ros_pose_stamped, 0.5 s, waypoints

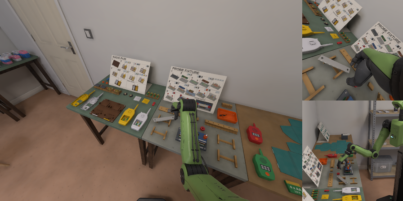R 607 -141 122, 0 0 -100, 100 4 0, 42, tips 15 19 124, 24 75 125, 6 76 125, -10 40 66. Base. Camera 133 2 699, 73 2 -69, 2 -100 0
pose: {position: {x: 0.6069, y: -0.1414, z: 0.1224}, orientation: {x: -0.691, y: -0.722, z: 0.002, w: 0.001}}
gripper: {position: 0.0419}
thumb: {thumb_x: 0.0147, thumb_y: 0.0186, thumb_z: 0.1240}
index: {index_x: 0.0239, index_y: 0.0754, index_z: 0.1252}
middle: {middle_x: 0.0060, middle_y: 0.0757, middle_z: 0.1247}
ring: {ring_x: -0.0098, ring_y: 0.0399, ring_z: 0.0660}
base: {forward: 0.0000, left: 0.0000, turn_left: 0.000}

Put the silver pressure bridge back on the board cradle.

pose: {position: {x: 0.6446, y: -0.0832, z: 0.0728}, orientation: {x: -0.636, y: -0.772, z: 0.001, w: 0.000}}
gripper: {position: 0.0417}
thumb: {thumb_x: 0.0148, thumb_y: 0.0185, thumb_z: 0.1240}
index: {index_x: 0.0239, index_y: 0.0749, index_z: 0.1251}
middle: {middle_x: 0.0060, middle_y: 0.0751, middle_z: 0.1247}
ring: {ring_x: -0.0099, ring_y: 0.0397, ring_z: 0.0659}
base: {forward: -0.0002, left: 0.0000, turn_left: 0.000}
